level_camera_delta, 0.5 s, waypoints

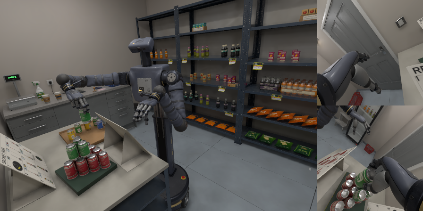R -461 328 908, 12 99 -10, 73 -16 -67, 46, tips 16 16 124, 24 77 125, 6 76 125, -10 42 56, -22 41 51. L -123 367 791, -26 82 -51, 37 57 73, 96, tips 15 12 123, 21 -106 124, 4 -106 125, -13 -107 122, -28 -104 102. Base. Camera 694, -3 34 94, 100 9 0

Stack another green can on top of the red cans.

R499608481499507501485t502527494i499486497m500487496r500500501l500500500 L499500501500500500500 B500500500
